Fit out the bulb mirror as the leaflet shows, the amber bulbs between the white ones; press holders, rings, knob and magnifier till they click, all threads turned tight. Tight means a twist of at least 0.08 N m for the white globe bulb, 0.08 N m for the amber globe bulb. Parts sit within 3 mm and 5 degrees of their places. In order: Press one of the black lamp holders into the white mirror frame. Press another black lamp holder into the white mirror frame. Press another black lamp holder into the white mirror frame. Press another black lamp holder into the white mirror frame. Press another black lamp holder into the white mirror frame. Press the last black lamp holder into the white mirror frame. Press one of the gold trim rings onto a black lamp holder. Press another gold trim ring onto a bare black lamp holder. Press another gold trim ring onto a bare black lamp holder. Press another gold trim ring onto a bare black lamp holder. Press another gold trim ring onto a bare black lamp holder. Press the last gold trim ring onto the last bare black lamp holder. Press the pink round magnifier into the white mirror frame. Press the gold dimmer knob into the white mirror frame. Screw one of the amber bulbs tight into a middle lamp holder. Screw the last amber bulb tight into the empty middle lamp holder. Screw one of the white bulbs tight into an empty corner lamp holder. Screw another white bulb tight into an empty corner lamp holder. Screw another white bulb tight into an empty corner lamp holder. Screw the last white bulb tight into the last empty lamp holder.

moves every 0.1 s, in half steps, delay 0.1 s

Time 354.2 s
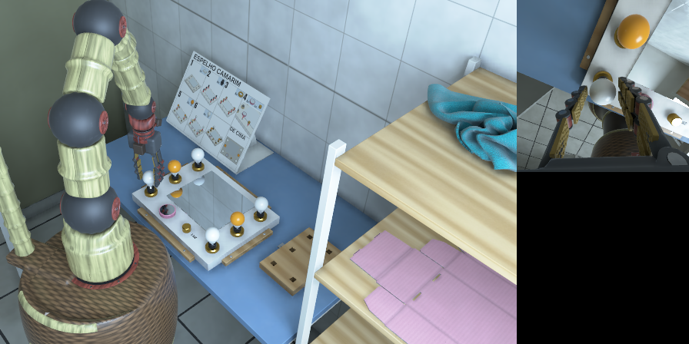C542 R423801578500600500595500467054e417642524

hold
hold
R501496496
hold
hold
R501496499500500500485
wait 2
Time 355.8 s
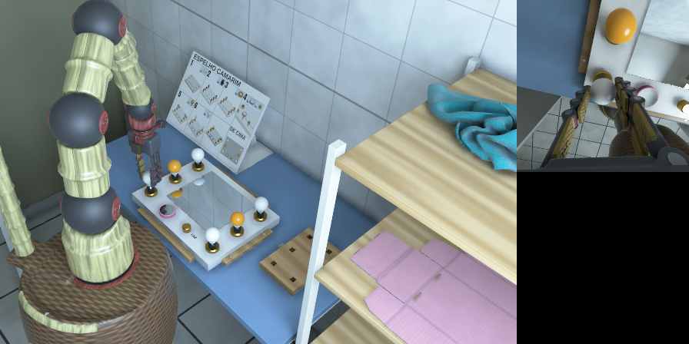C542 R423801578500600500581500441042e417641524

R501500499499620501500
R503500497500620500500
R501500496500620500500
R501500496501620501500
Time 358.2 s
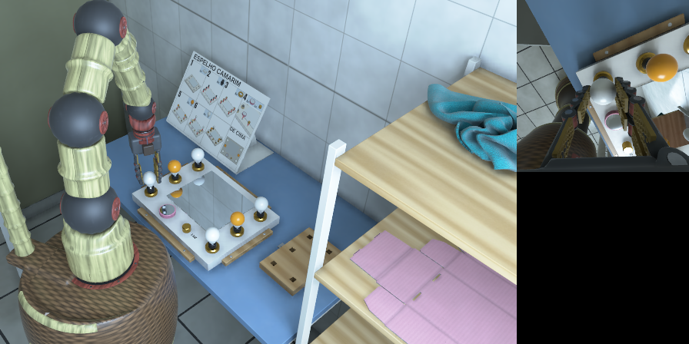C542 R423802578500600500596500528042e417642524

hold
hold
R501500499500500500512
hold
hold
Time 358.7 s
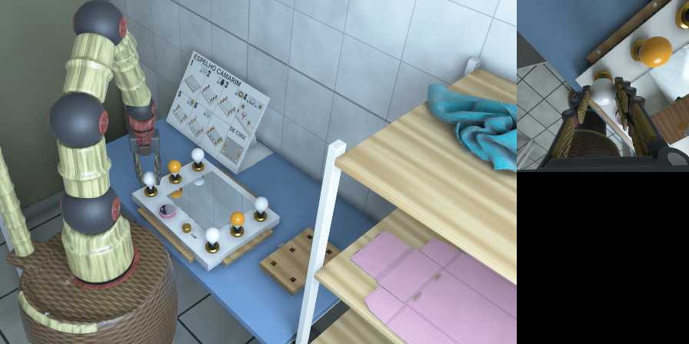C542 R423802578500600500599500512042e417642524

hold
hold
hold
R501496496500484500500
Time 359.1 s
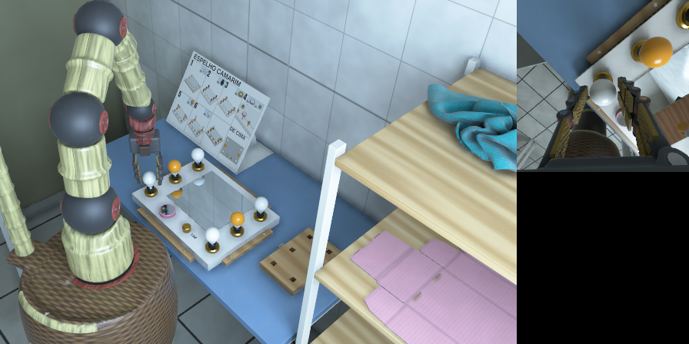C542 R423802578500600500599500512054e417642525

R501496496500440500500
R500496497500400500500
R500496497500382500500
R501496499501380499500
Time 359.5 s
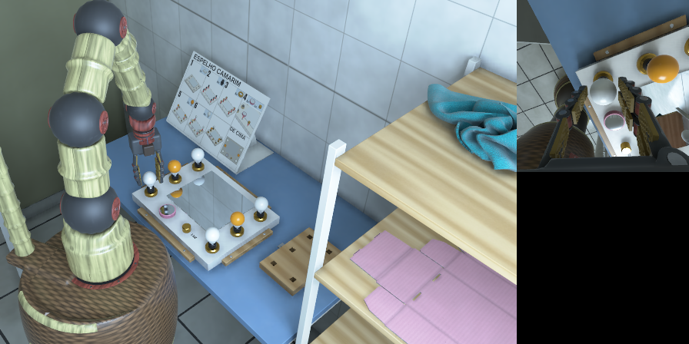C542 R423802578500600500580500560054e417642525

R503496497501380499500
R501496496500382500500
R500496497500382500500
R501496499500380500500
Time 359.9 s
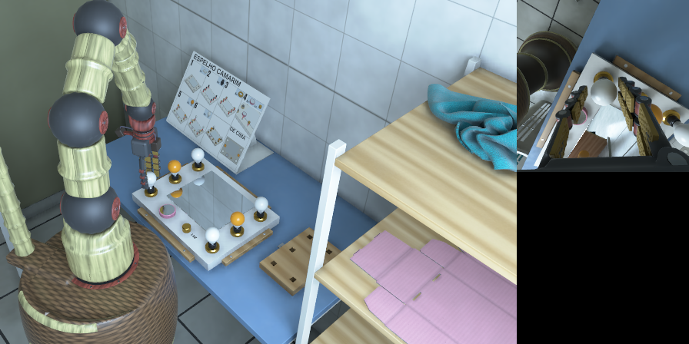C542 R423802577500600500515500599054e417642524

R501496499499380499500
R501496499500380497500
R500496497501380499500
R501496496500382500500
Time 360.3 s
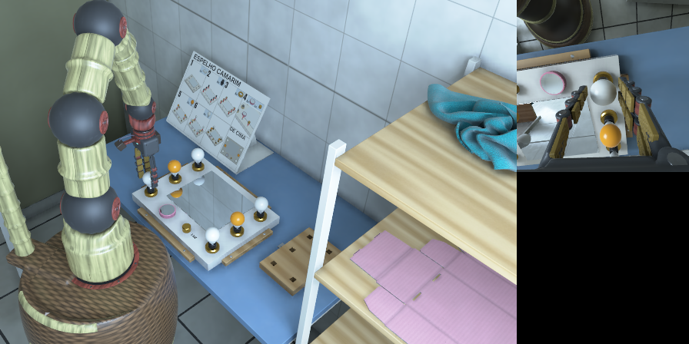C542 R423802578500600500432500573054e417642524

R503496497500382500500
R501498499500380500500
R501498499500380500500
R500498497501380499500
